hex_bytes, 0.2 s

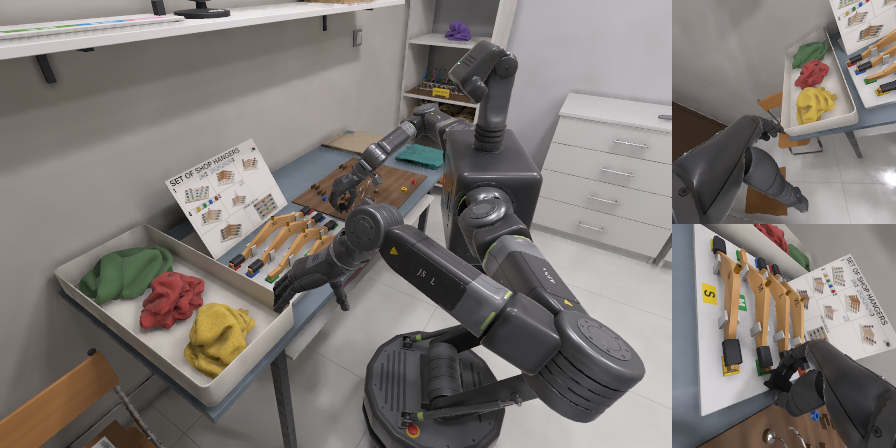R 25 705 1137, -3 99 17, -98 0 -22, 21, tips 15 28 124, 24 65 125, 6 64 125, -10 42 56, -22 42 51. L -42 511 483, 0 100 0, 99 0 -17, 96, tips 15 12 123, 21 -106 124, 4 -106 125, -13 -107 122, -28 -104 102. Base. Camera 806, 0 57 82, 100 0 0

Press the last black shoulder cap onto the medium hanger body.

8A3A237598297FC911EF98008008008008008008008008008008008008008008007FE7FC802800800800000800800800800800800800800800800800800800800800800800800
